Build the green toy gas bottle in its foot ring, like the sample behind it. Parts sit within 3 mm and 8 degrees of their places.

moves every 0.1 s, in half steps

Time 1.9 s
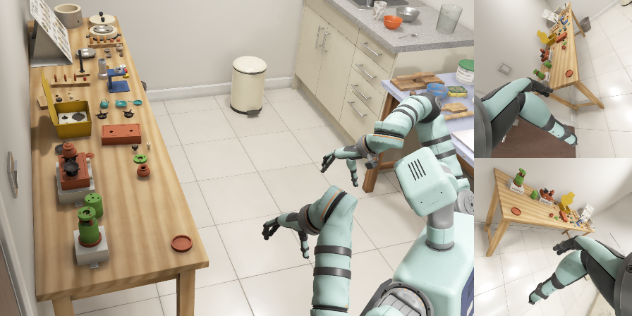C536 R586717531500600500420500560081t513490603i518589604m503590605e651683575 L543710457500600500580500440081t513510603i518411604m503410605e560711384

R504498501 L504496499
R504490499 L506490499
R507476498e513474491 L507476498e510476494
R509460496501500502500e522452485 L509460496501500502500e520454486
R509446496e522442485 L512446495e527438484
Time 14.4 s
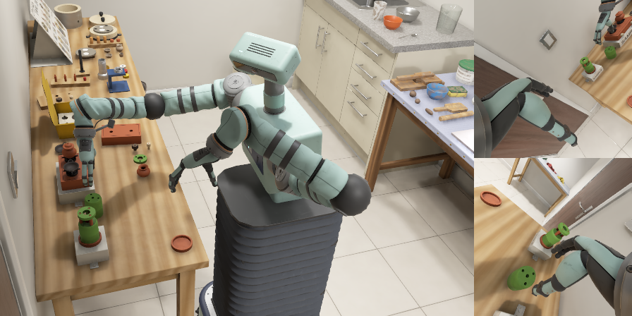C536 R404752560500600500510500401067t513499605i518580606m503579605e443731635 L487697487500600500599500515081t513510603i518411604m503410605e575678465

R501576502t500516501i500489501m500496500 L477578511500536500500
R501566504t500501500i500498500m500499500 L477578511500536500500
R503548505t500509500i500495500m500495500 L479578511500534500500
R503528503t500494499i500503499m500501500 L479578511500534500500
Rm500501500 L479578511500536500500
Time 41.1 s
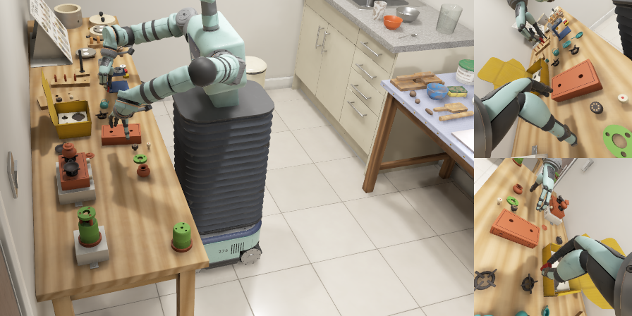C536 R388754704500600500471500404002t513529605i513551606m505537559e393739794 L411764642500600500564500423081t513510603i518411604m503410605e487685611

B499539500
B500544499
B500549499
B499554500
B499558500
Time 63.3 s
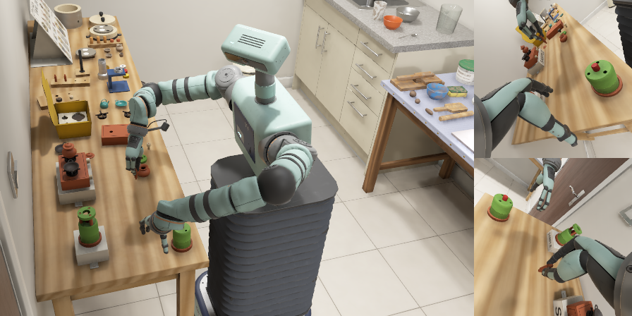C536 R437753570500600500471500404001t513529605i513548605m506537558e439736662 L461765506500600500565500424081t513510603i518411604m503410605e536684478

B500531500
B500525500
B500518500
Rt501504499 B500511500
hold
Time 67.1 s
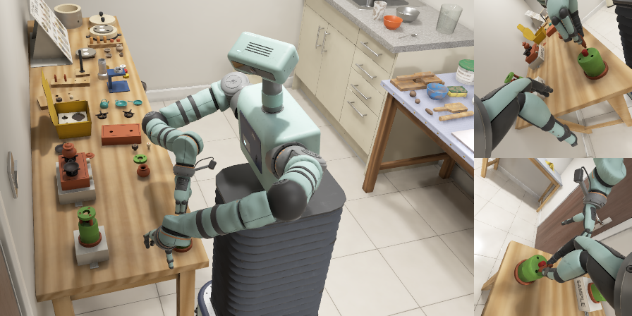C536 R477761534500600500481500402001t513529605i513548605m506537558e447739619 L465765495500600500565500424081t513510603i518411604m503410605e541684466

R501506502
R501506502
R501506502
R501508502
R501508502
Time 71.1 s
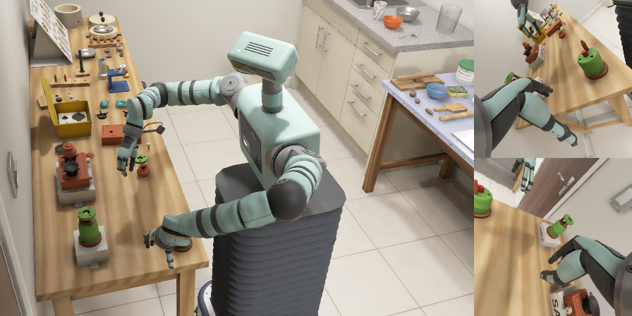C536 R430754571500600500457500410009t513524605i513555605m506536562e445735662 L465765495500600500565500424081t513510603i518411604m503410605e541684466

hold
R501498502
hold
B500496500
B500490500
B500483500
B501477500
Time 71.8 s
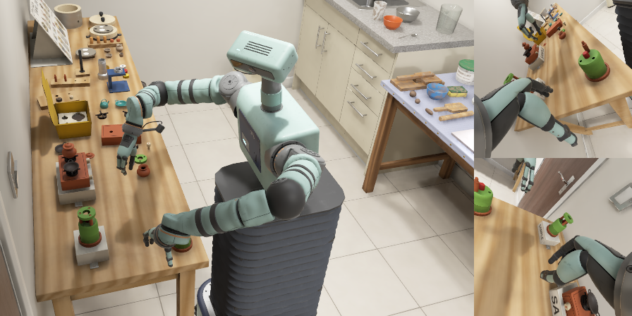C536 R429754574500600500457500410009t513524605i513555605m506536562e444735666 L464765498500600501565500424081t513510603i518411604m503410605e539684470

B501470500
B501464500
B500458500
B501453500
B501448500
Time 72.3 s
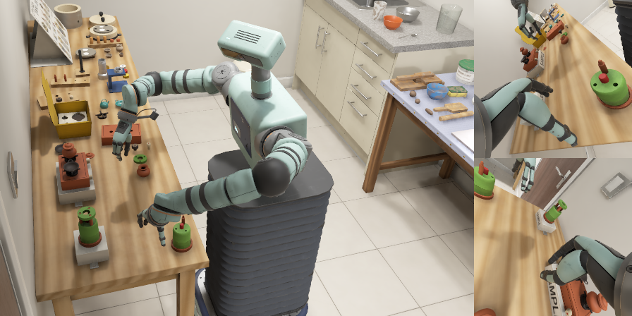C536 R422754594500600500457500410009t513524605i513555605m506536562e436735686 L456765518500600500565500424081t513510603i518411604m503410605e532684489

B501444500
B501439500
B501436500
B501434500
B501431500
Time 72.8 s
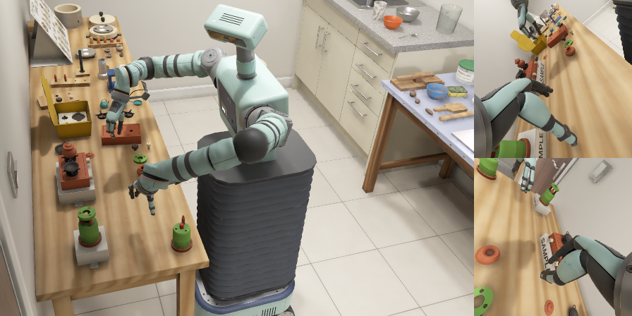C536 R410754626500600500457500410009t513524605i513555605m506536562e425735717 L445765550500600500565500424081t513510603i518411604m503410605e520684521

B501429500
B501428500
B502428500
B502428500
B501429500
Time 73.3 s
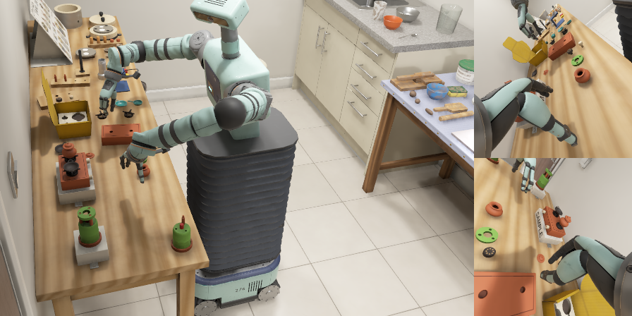C536 R397754663500600500457500410009t513524605i513555605m506536562e411735754 L431764587500600500565500424081t513510603i518411604m503410605e507684558

B501431500
B501433500
B501435500
B501438500
B501442500
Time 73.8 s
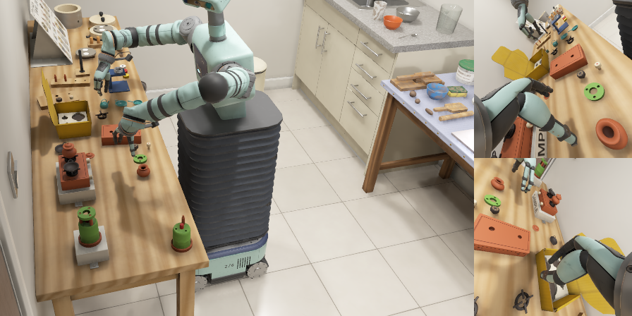C536 R384754698500600500457500410009t513524605i513555605m506536562e398735788 L418764621500600500565500424081t513510603i518411604m503410605e494684592

B501447500
B501452500
B501457500
B501463500
B501469500
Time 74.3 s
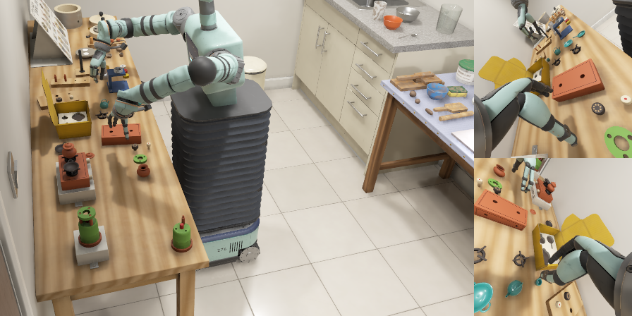C536 R375754722500600500457500410009t513524605i513555605m506536562e390735812 L409764645500600500565500424081t513510603i518411604m503410605e485684616

B500475500
B500481500
B500488500
B500494500
hold
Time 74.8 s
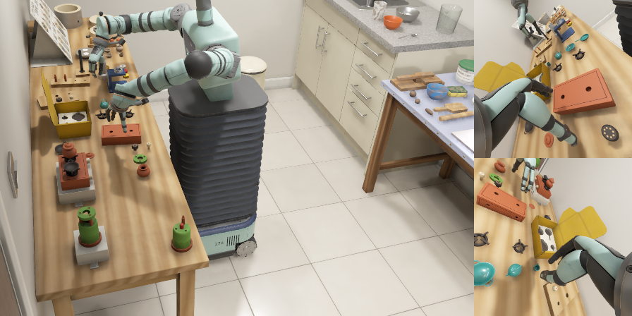C536 R372754731500600500457500410009t513524605i513555605m506536562e386735821 L406764654500600500565500424081t513510603i518411604m503410605e482684625

hold
hold
hold
hold
R486502517i500501500
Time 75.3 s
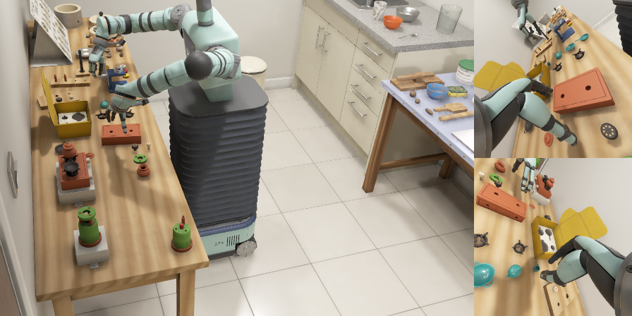C536 R372754730500600500457500410009t513524605i513555605m506536562e386735821 L406765653500600500565500424081t513510603i518411604m503410605e482684625

R468508531500498500500
R452516546500496500500
R436520559500496500500
R429522565500496500500
R426522566500496500500
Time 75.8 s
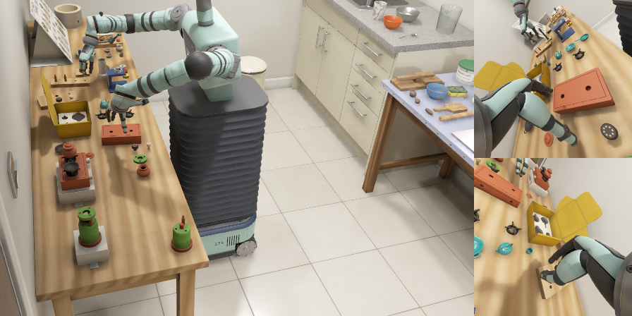C536 R357759743500600500460500408010t513524605i513555605m506537562e390737830 L406764653500600500565500424081t513510603i518411604m503410605e482684625

R426522568500496500500e514516518
R426524568500494502500
R426524566501494502500
R426524566501496502500
R429524565502496500500
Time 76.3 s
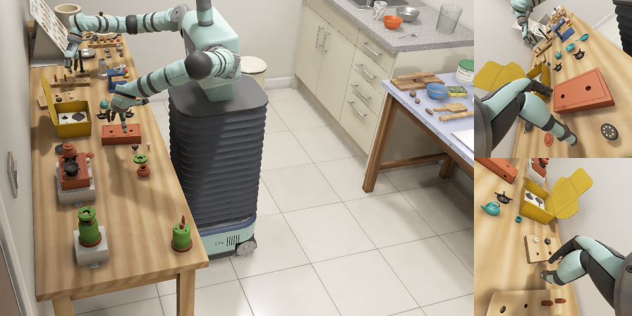C536 R336766761500600499465500406010t513524605i513555605m506537562e393740833 L406764653500600500565500424081t513510603i518411604m503410605e482684624

R436524559502496500500
R453522542
R471520526501498502500
R487512511
hold
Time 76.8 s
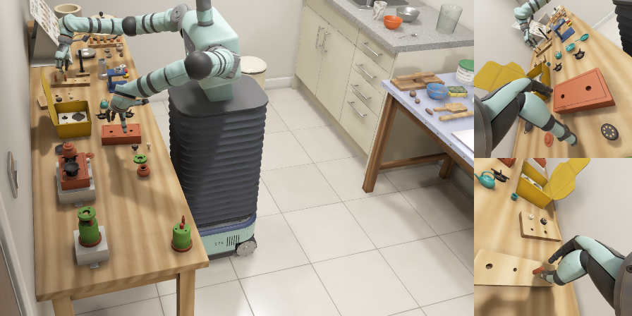C536 R324772771500600500467500405010t513524605i513555605m506537562e392740830 L406764654500600500565500424081t513510603i518411604m503410605e482684625

R502496500
hold
hold
hold
R504496499
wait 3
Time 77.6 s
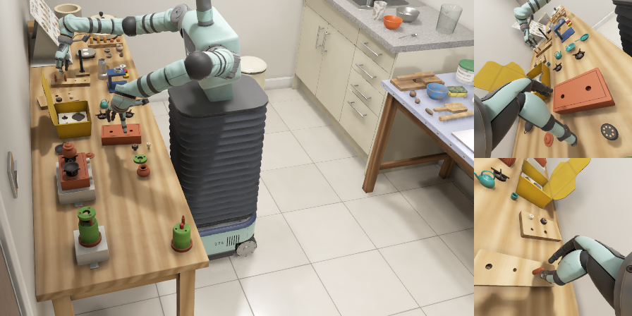C536 R325772771500600500467500406010t513524605i513555605m506537562e392740830 L406764654500600500565500424081t513510603i518411604m503410605e482684625

R500510498
R500524498
R502530499
R502526499
R502514500
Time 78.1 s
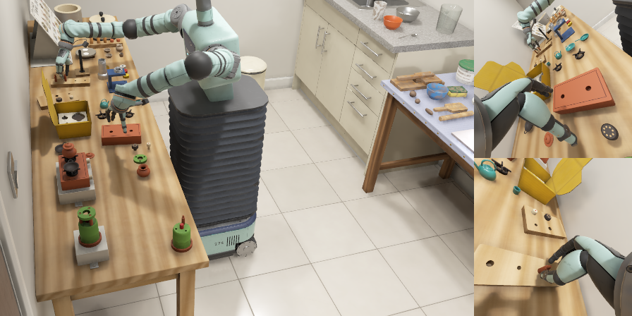C536 R324779770500600500467500406010t513524605i513555605m506537562e392743829 L406765654500600500565500424081t513510603i518411604m503410605e482684625

hold
hold
Rt500504500i500498500
R502498500t500506500i500495500
Rt500506500
Rt500506500i501495500
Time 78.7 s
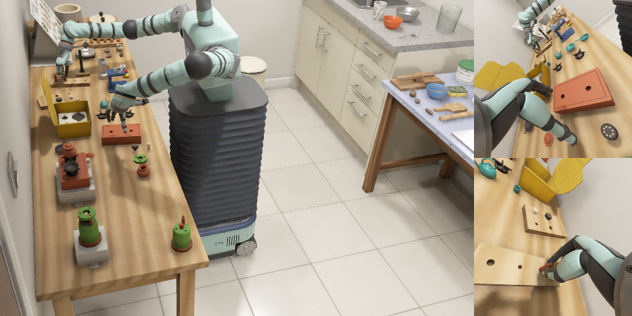C536 R324779770500600500467500406002t513529605i513551605m506537562e393744828 L406764654500600500565500424081t513510603i518411604m503410605e482684624

Rt500505500i501495500
Rt500503500i500498500
Rt500504498i500497498m500500499
Rm500500498
R502496500t501506498i501494499
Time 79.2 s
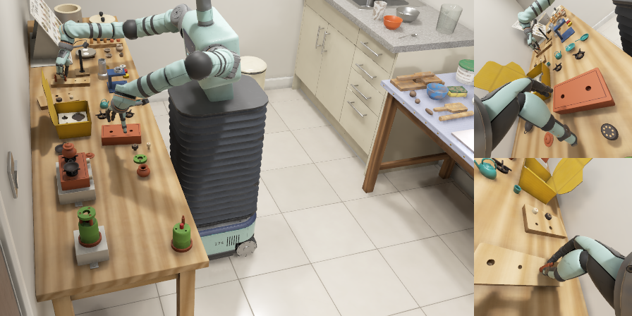C536 R324779770500600500467500406000t513531605i513550605m506537561e393744828 L406764654500600500565500424081t513510603i518411604m503410605e482684625

R502488500m500500498
R504478501
R507466496
R515458489
R534456471
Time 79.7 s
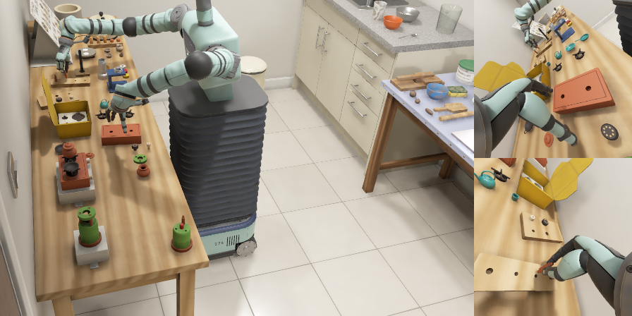C536 R327772768500600500467500406000t513531605i513550606m506537559e392741830 L406764654500600500565500424081t513510603i518411604m503410605e482684625

R555458454
R567462444498498500500
R573470438
R576474434
R574476434
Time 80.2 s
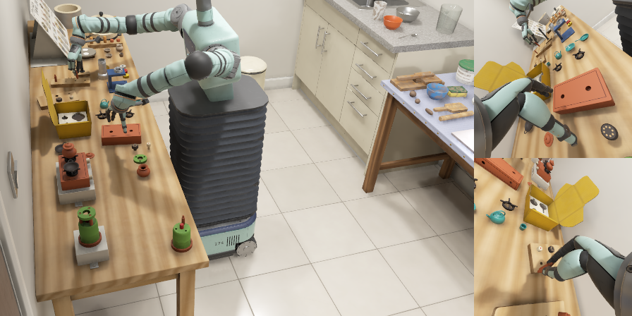C536 R345764752499600500468500405000t513531605i513550606m506537559e392739832 L406764654500600500565500424081t513510603i518411604m503410605e482684625

R574478434500498500500e491502477
R575478436500496498500e488502472
R575476436e485498468
R575476436498498500500
R576476434498498500500
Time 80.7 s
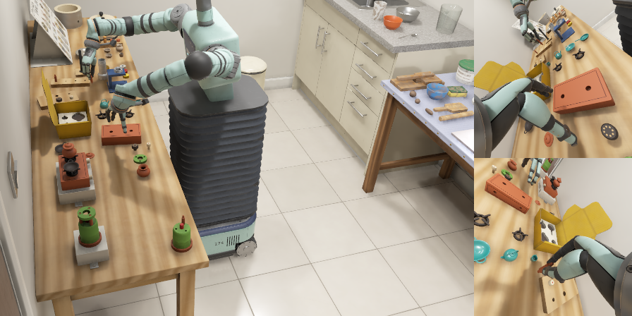C536 R365758734499600500470500405000t513531605i513550606m506537559e389738825 L406764653500600500565500424081t513510603i518411604m503410605e482684625

R573478436
R571478439
R565478444498498500500
R552482457
R536488472500498500500
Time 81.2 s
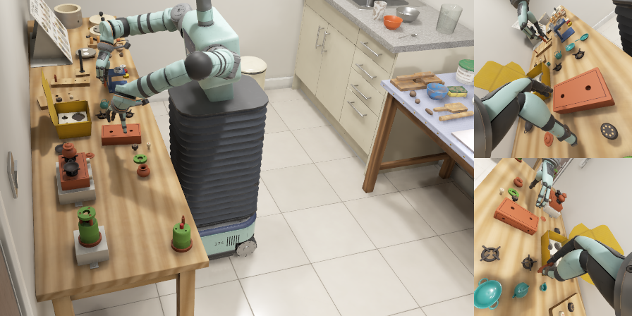C536 R382754719500600500471500404000t513531605i513550606m506537559e385735812 L406765653500600500565500424081t513510603i518411604m503410605e482684625

R520492486
hold
hold
hold
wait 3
R501498504
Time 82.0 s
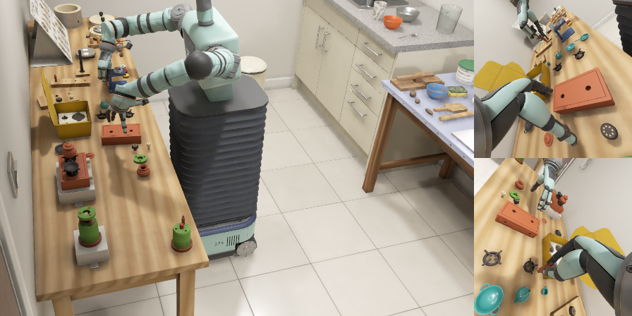C536 R383754718500600500471500404000t513531605i513550606m506537559e384734809 L406765653500600500565500424081t513510603i518411604m503410605e482684625

hold
hold
hold
B500501500
B500506500
B500513500
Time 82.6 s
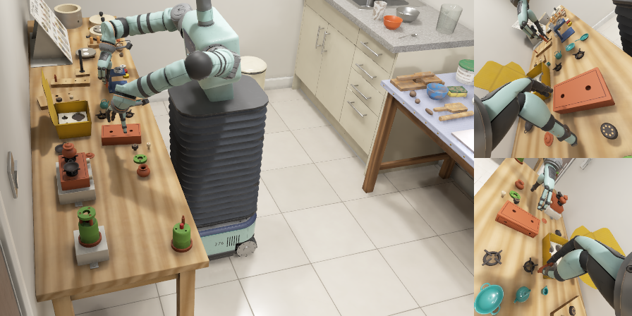C536 R383754718500600500471500404000t513531605i513550606m506537559e384734809 L407764653500600500565500424081t513510603i518411604m503410605e483684624

B500519500
B499525500
B499532499
B499538499
B499543500
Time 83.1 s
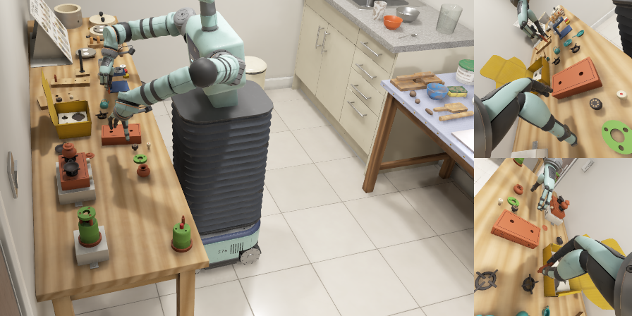C536 R389754704500600500471500404000t513531605i513550606m506537559e390734795 L412764639500600500565500424081t513510603i518411604m503410605e488684609

B499548500
B499553499
B499558499
B499562499
B499565499
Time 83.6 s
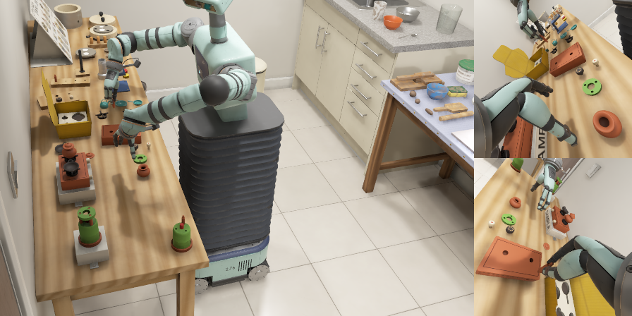C536 R399754676500600500471500404000t513531605i513550606m506537559e400734767 L422764611500600500565500424081t513510603i518411604m503410605e498684581

B499567500
B499569500
B499571499
B499571499
B499572499
